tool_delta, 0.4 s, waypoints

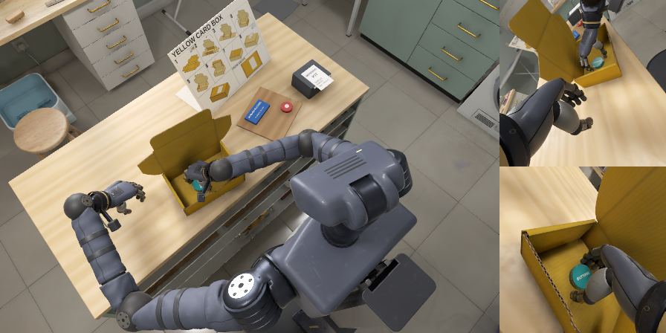R -200 1147 486, 0 100 0, -89 0 46, 65, tips 14 7 124, 21 86 125, 4 88 126, -13 86 122, -27 87 109. L -390 1041 371, 0 100 0, -59 0 -81, 37, tips 15 -21 124, 21 -73 125, 4 -73 125, -13 -73 122, -27 -75 110. Base. Camera 2025, -1 90 44, 100 1 0

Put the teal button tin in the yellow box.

R500500493500500500499t500500500i500500500m500498500r500501500l499502500 L500500500500500501501t500501500i500500500m500500500r500500500l500500500 B500500501
